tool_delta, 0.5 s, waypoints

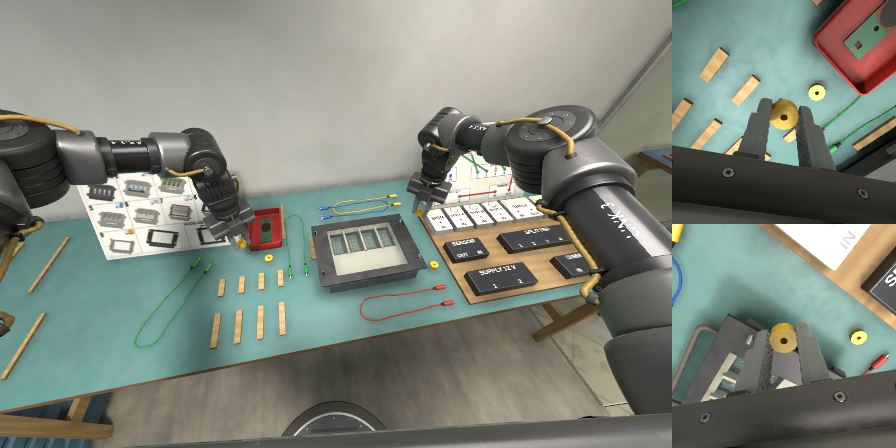R 270 549 558, 0 100 0, 84 0 -54, 23. L -267 545 427, 0 100 0, 76 0 65, 24. Base. Camera 1533, 0 74 67, 100 0 0

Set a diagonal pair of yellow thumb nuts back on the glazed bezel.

R493480496500500384496 L416558499499500394494 B500500500
